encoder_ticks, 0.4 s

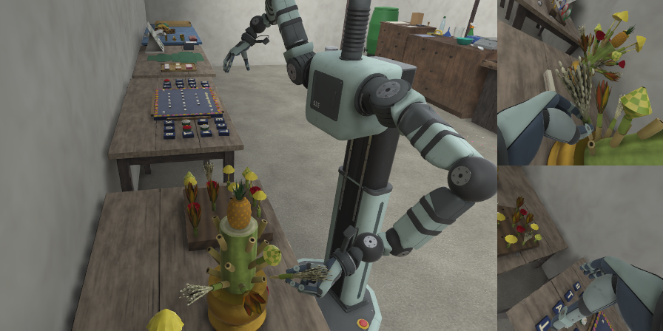R joints 168 23 -106 111 -73 -33 -55, 182 -545 1159, 0 0 -100, 100 0 0, 81, tips 13 -10 103, 18 89 104, 3 90 105, -11 90 102. L joints 52 79 58 108 -56 20 2, 451 370 910, 81 -58 -4, -50 -73 47, 2, tips 13 -28 104, 13 -47 105, 5 -38 53, -8 -36 47. Torso joints 797. Base. Camera 803 849 1513, -39 -79 -47, -90 43 3
3955,2314,837,3311,1218,1671,1422,81,13,-10,103,18,89,104,3,90,105,-11,90,102,2635,2944,2707,3277,1409,2273,2072,2,13,-28,104,13,-47,105,5,-38,53,-8,-36,47,797,0,0,2048

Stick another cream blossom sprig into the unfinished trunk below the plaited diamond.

3955,2314,837,3311,1218,1671,1422,81,13,-10,103,18,89,104,3,90,105,-11,90,102,2635,2920,2707,3266,1410,2292,2068,0,14,-37,101,15,-38,102,5,-37,54,-8,-35,47,797,0,0,2048
